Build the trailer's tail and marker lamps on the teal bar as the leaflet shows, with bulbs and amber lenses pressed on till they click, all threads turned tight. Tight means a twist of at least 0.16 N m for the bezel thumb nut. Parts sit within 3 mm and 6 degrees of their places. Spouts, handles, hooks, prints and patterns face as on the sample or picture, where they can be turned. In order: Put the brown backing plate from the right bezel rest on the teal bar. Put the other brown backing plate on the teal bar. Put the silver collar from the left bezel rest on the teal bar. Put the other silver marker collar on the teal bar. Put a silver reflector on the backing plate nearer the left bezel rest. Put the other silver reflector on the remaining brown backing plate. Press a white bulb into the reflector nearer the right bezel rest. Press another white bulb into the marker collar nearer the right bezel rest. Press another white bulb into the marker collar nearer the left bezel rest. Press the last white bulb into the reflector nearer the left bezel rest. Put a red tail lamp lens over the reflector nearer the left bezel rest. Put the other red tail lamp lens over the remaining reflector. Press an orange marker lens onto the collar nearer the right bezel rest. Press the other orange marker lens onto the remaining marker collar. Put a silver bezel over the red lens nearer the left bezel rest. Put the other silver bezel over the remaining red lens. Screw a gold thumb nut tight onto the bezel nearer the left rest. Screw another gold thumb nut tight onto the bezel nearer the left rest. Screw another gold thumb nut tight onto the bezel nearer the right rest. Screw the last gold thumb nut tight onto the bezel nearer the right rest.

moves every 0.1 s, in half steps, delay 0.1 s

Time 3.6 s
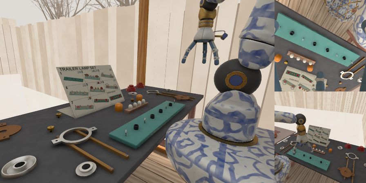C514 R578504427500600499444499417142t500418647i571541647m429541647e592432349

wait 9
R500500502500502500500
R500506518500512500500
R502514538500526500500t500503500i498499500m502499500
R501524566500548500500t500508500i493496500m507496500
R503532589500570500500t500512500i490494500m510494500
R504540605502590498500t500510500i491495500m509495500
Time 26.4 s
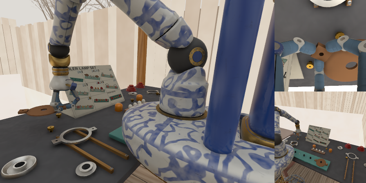C514 R426559398499600500410499457022t500483630i518508631m481508631e472446353

hold
hold
hold
hold
hold
B495497500
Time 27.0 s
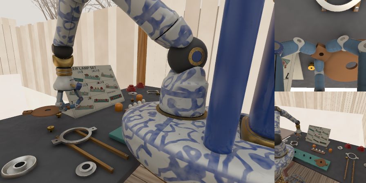C514 R427559399500600500411500455022t500483630i518508631m481508631e472446354

B487493500
B478487500
B470482500
Rt500508496i481492486m519493487 B463478500
B457475500
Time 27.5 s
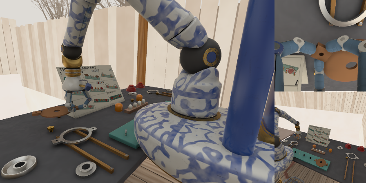C514 R441559398500600500411500455022t500483630i518508631m481508631e487446353

B453472501
B449469501
B448469500
B448469500
B451471500
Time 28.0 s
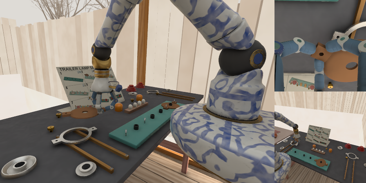C514 R472559397500600500411500455022t500483630i518508631m481508631e517446351

B454473500
B459476500
B466479500
B474484500
B482490500
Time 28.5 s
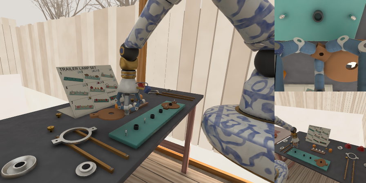C514 R496559396500600500411500455022t500483630i518508631m481508631e541446350

B491495501
hold
hold
R500500500
hold
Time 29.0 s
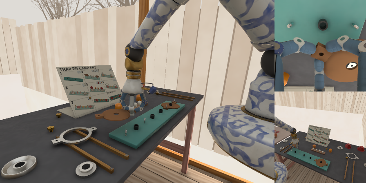C514 R498559395500600500411500455022t500483630i518508631m481508631e543446350

hold
hold
R519496514500484500500
R541494528500466500500t500507496m520494487
R562502544500446502500
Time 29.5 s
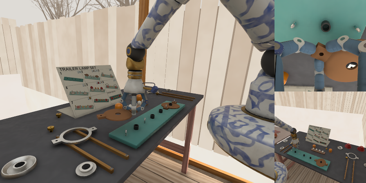C514 R502559398500600500417500445022t500483630i518508631m482508631e545443353

R568518547500434502500
R549536535500446500500
R523546516500468500500e485518531
R506534503500486500500e485518513
hold
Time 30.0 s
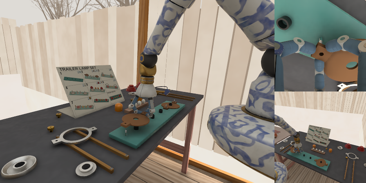C514 R512567405499600500444499417022t500483630i518508631m482508631e546443363

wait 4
Ri480493486
hold
hold
R502500500500500498500
R502500500500502496500
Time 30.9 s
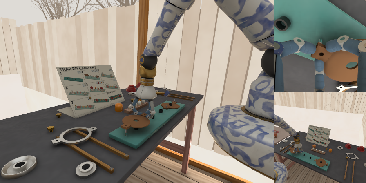C514 R512567405500600500443500418022t500483630i518508631m482508631e546443363

R502502502
R502506500
R502508500
R502510500
R500510500
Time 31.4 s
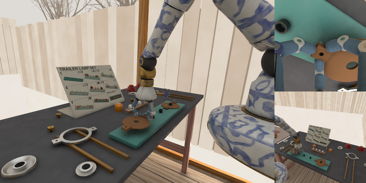C514 R513569405501600500443500418022t500483630i518508631m482508631e545444363

R500510500
R500510500
R500510500
R500510500
R500510500
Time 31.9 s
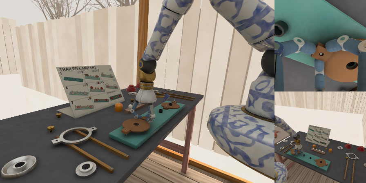C514 R513572405501600500443501418022t500483630i518508631m482508631e543446364

R500510500
R500510500
R500512500t500506497i479493485m520494486
R500512500498500500500
R502510500
